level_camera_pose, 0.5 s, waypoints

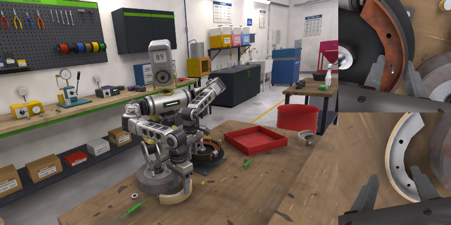R -3 514 686, 0 100 0, -58 0 81, 55. L 64 489 889, 0 100 0, -71 0 -70, 31. Base. Camera 567, -3 28 96, 99 10 0
R499628421500600500442500581055 L516622472500600500429500430031 B500500500

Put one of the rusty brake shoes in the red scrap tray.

L516618472500600500428500430000
